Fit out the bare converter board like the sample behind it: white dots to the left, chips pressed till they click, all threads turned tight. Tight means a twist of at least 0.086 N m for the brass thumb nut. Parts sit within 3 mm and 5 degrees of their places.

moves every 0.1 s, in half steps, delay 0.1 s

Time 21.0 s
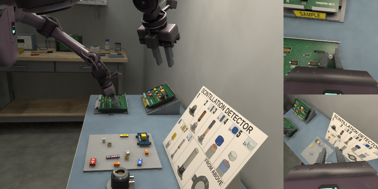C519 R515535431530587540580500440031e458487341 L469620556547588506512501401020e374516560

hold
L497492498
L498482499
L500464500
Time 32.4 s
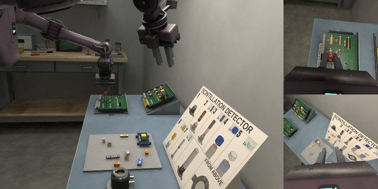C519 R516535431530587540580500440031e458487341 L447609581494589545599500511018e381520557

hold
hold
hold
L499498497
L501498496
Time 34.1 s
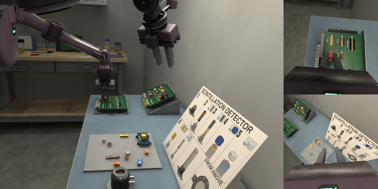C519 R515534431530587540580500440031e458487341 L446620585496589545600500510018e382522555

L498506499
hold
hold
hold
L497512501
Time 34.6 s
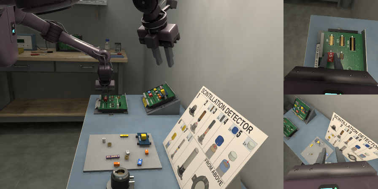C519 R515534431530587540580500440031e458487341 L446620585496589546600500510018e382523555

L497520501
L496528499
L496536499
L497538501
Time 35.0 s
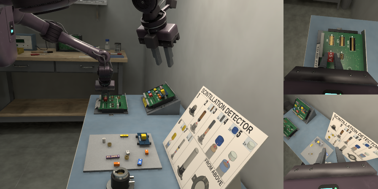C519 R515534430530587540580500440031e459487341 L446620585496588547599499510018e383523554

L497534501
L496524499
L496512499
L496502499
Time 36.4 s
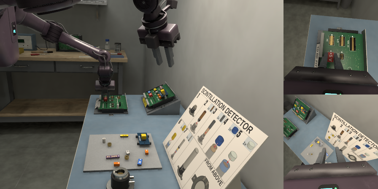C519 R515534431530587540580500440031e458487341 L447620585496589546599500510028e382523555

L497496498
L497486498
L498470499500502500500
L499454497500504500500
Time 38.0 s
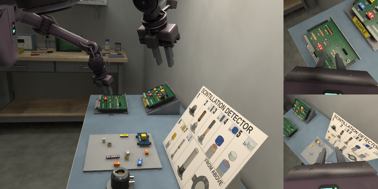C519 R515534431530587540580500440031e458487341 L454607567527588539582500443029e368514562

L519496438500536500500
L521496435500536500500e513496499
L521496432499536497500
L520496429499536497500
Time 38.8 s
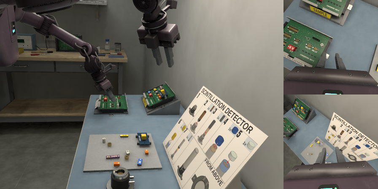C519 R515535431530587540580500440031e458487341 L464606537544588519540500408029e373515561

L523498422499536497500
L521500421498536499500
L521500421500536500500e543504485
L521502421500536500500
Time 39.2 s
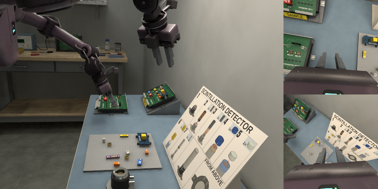C519 R515534431530587540580500440031e458487341 L469606520548587506513500401029e380516558

L521502421499536497500
L520502422499536497500
L519502421500536500500
L518502423500536500500
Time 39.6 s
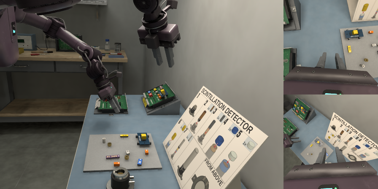C519 R516534431530587540580500440031e458487341 L474607502549587493485500401029e388518554

L518502426498536499500
L518502426498536499500
L517504427498536499500
L516504429498536499500
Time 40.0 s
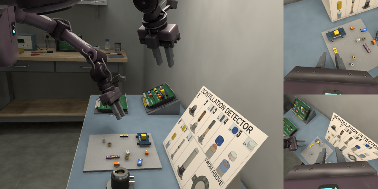C519 R516535431530587540580500440031e458487341 L479608485545587479458500409029e397520548

L514504432501536498500
L514506435501536498500
L513506437498536499500
L513504441498536499500
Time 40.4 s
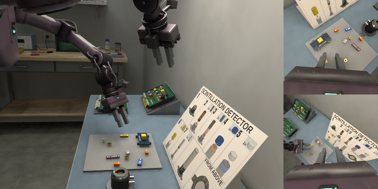C519 R516535431530587540580500440031e458487341 L483610470538587467434500424029e407521540

L510506445498536499500
L508506448498536499500
L507508454500536500500
L506508458500536500500
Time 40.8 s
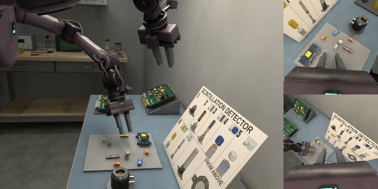C519 R516535431530587540580500440031e458487341 L486612458528586457416500446029e415520531

L504508462498536499500
L503508466498536499500
L500508474500532500500
L499504480500524500500
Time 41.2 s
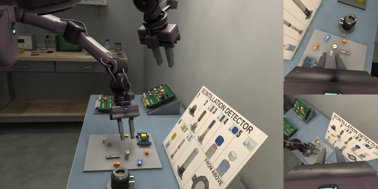C519 R516535431530587540580500440031e458487341 L487614449515586451404500471029e421519520

L498502489498516499500
hold
hold
hold
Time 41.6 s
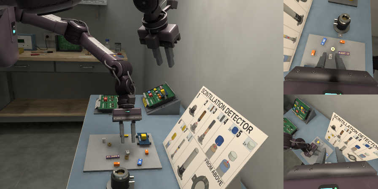C519 R516535431530587540580500440031e458487341 L487615447510585449402500480029e423519517

hold
hold
hold
L494500501
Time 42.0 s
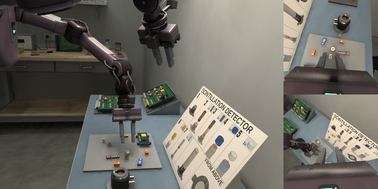C519 R516535431530587540580500440031e458487341 L487615447510585449402500480029e423519517

hold
L496498502
hold
hold
L498514499
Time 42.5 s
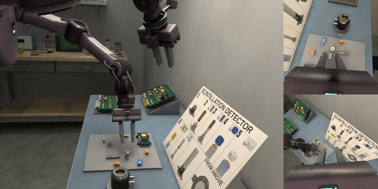C519 R516535431530587540580500440031e458487341 L487615447510585449402500480029e422519517

L499530494503502499500
L497536493
L498532496
L497524501
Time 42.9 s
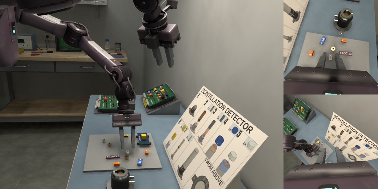C519 R516535431530587540580500440031e458487341 L487622446510586450402500481029e423522512

L496516502
L496508502
hold
hold
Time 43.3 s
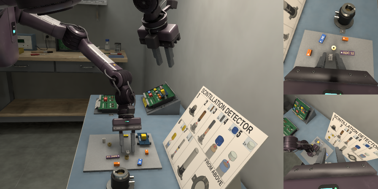C519 R516535431530587540580500440031e458487341 L487625446510586450402500481029e423524511

L497498501500500500471
hold
hold
hold
hold
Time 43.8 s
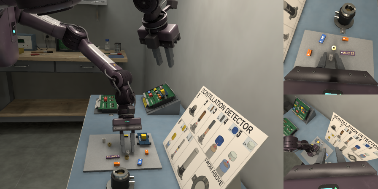C519 R516535431530587540580500440031e458487341 L487625446510586450402500481012e423524510

hold
hold
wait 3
L497488501
L497476501
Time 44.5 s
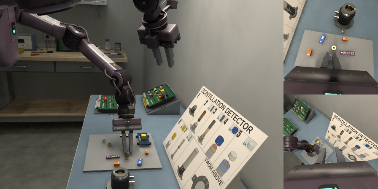C519 R516535431530587540580500440031e458487341 L487624446510586450402500481011e423523511

L496462502500496500500
L495454504500492500500
L497462508500482500500
L498476513500470500500
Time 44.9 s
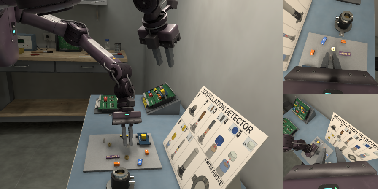C519 R516535431530587540580500440031e458487341 L488616447513586451404500474011e422520518

L497484519500464500500
L496486524498464499500
L496486531498464499500
L495486537500464500500
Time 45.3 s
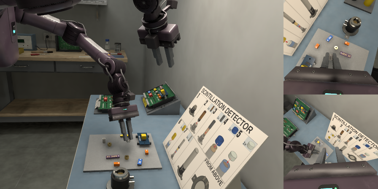C519 R516535431530587540580500440031e458487341 L487613452527586456414500448011e417521527

L492488541500464500500
L492488545500464500500
L491488549500464500500
L489488553500464500500
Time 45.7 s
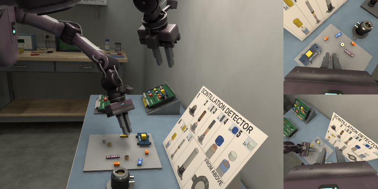C519 R516535431530587540580500440031e458487341 L486610462537586465432500426011e410522535

L489488557500464500500
L488490562500464500500
L487492563500464500500
L486490565500464500500
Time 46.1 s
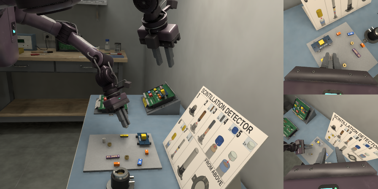C519 R516535431530587540580500440031e458487341 L484608475545586477455500411011e403522543

L485492569500464500500
L484492571500464500500
L482492574500462500500
L482494577501462498500
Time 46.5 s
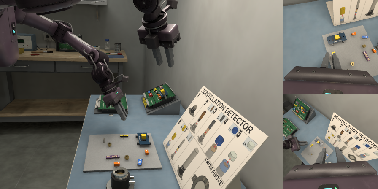C519 R516535431530587540580500440031e458487341 L481607491550586491482499402011e395522549

L482494577501464498500
L481494576500464500500
L481496576500464500500e477490516
L481496579500464500500
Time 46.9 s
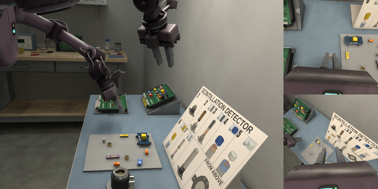C519 R515535431530587540580500440031e458487341 L477606508551586505511500401011e387520554

L481494579500464500500
L480496578502464501500
L480498578502464501500
L480498578500464500500
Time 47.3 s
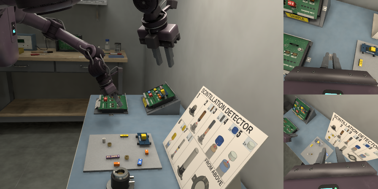C519 R515534431530587540580500440031e458487341 L473605526547586519538500407011e382519557

L480498578500464500500
L480498578500464500500
L479498575500464500500
L479500572500464500500
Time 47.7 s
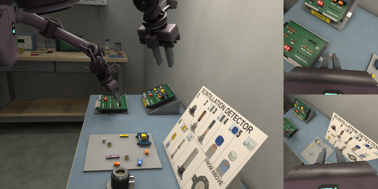C519 R515534431530587540580500440031e458487341 L469605543540586531562499421011e378519558

L478500569502464501500
L479502568502462501500
L481500564500462500500
L481502562500464500500
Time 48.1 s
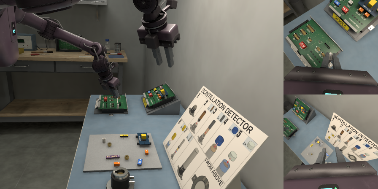C519 R515534431530587540580500440031e458487341 L465606558530586541581500442011e377520558

L480502559501464498500
L482502556501464498500
L482504553500464500500
L482504548502464501500
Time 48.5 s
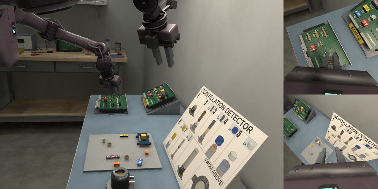C519 R515534431530587540580500440031e458487341 L461607571518586548594499467011e379521557

L483504544502464501500e533504486
L485504538500464500500
L485504533500464500500
L486506529500466500500
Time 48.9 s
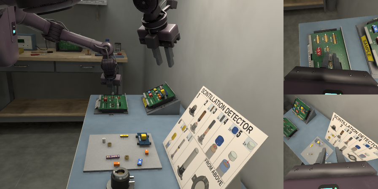C519 R516535431530587540580500440031e458487341 L458608580503586551600500494011e385522554

L488504521500472500500
L491502513500478500500
L494500506502488501500
hold
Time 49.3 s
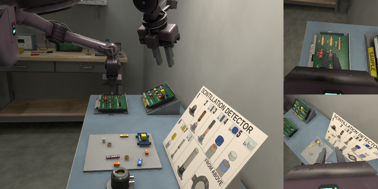C519 R515534431530587540580500440031e458487341 L457609583494586551599500511011e389524551

L498498499
hold
L497500501
L498512511498500499500
L496526521
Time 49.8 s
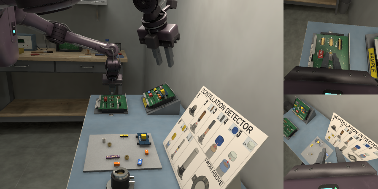C519 R515534431530587540580500440031e458487341 L457610585494586551599500511011e389524551

L496532517499500497500
L497532508
L496524502
L498516499500500500500
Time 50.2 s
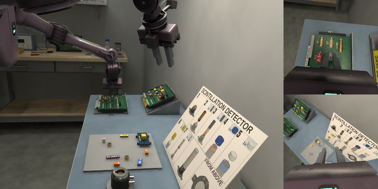C519 R515534432530587540580500440031e458487341 L456617587495586550599499511011e390526550

L498510499
L498508499
L497508498
L497506498
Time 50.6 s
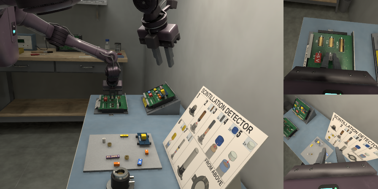C519 R515534431530587540580500440031e458487341 L456620587495586550599500511011e390527549

hold
L498504499
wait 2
L498512499
L498520499
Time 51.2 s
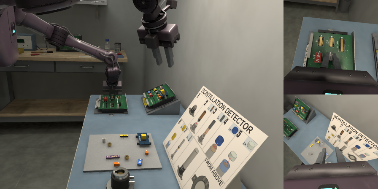C519 R515534431530587540580500440031e458487341 L456620587495586551599500511011e391527549

L497528501
L497536501
L497536501
L498530499
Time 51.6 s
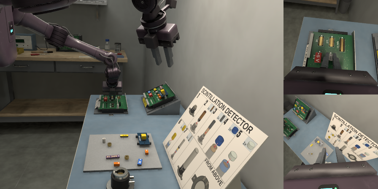C519 R515534430530587540580500440031e459487341 L456621587494585552599500512012e392528547

L498520499
L498508499
L498500499
L498492499
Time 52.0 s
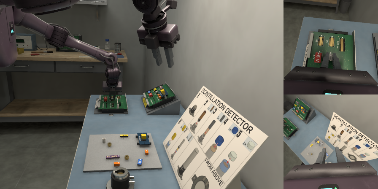C519 R516535432530587540580500440031e459487341 L456621587494586551599500511011e391527548

hold
L498490499
hold
hold
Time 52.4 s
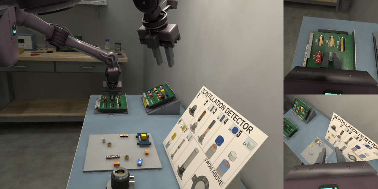C519 R516534432530587539580500440031e458487341 L456621587495586550599500511011e390527549

hold
L498490499501500498510
L498490499501500498506
hold
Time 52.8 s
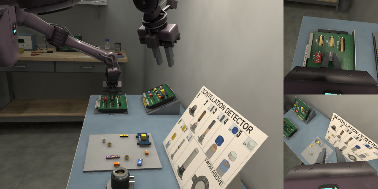C519 R516534432530587539580500440031e458487341 L456621587495586550599499511011e390527549

hold
hold
hold
L498496499
